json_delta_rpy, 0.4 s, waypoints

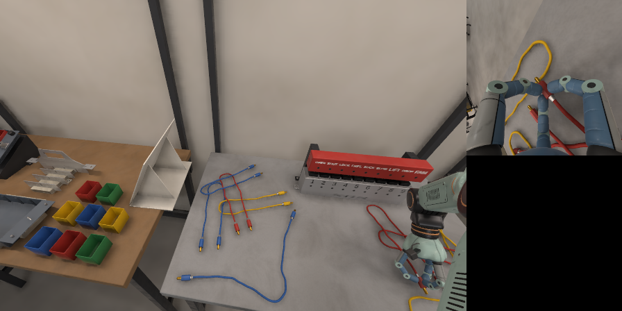R 312 -316 893, -62 -8 -78, 78 10 -62, 12, tips 0 -12 130, 14 6 132, -14 6 131. Base. Camera 54 222 1561, 75 11 -66, 14 -99 0

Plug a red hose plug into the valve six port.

{"arm": {"position": {"x": -16.3, "y": 50.0, "z": 12.2}, "rotation": {"roll": -1.2, "pitch": 0.1, "yaw": -21.8}, "grip": 0.00, "thumb": {"thumb_x": 0.0, "thumb_y": 2.8, "thumb_z": -1.5}, "index": {"index_x": -14.0, "index_y": -4.1, "index_z": -10.0}, "middle": {"middle_x": 13.5, "middle_y": -4.5, "middle_z": -9.5}}}
